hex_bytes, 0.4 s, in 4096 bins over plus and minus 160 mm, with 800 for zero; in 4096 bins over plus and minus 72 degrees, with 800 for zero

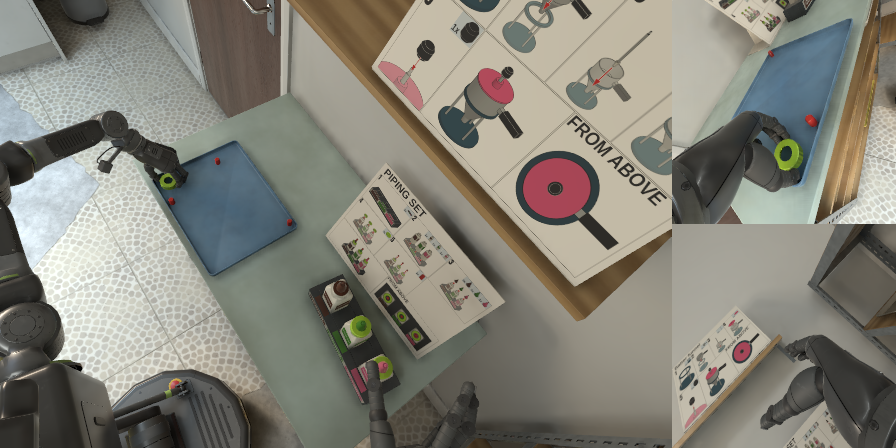R 169 513 44, 21 -11 97, 94 -26 -23, 96, tips 15 -12 123, 21 106 124, 4 106 125, -13 107 122, -28 104 102. L -356 1048 627, 0 100 0, -99 0 12, 45, tips 15 -16 125, 24 -77 126, 6 -77 125, -10 -40 66, -21 -39 60. Base. Camera 1067, 11 89 44, 99 -13 0

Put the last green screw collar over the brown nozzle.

800800800800800800000800800800800800800800800800800800800800800800800800800800800800B638067AB7EF80182E7FB8048327F6800800800800800800800800800
